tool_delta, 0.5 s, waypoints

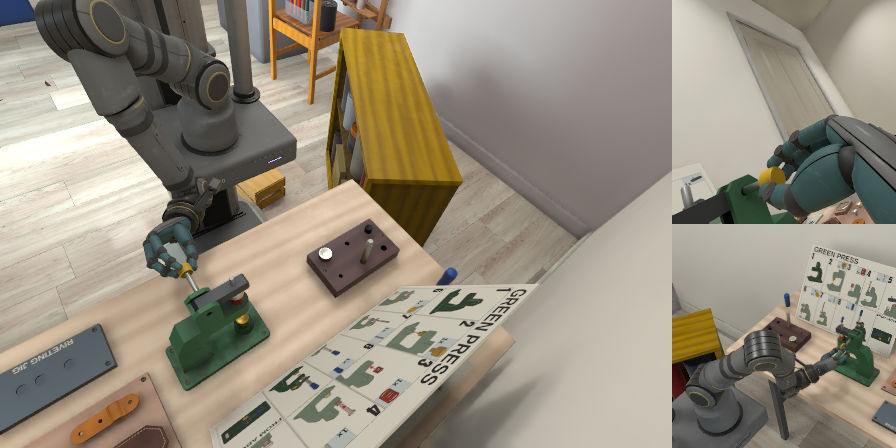R -181 495 265, 61 0 -79, -69 -50 -53, 12, tips 14 26 104, 21 51 105, 5 51 105. Base. Camera 672, 10 80 60, 99 -12 0

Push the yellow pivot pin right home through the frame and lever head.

R500500512500500500488t500519493i497491497m500490495 B500500500
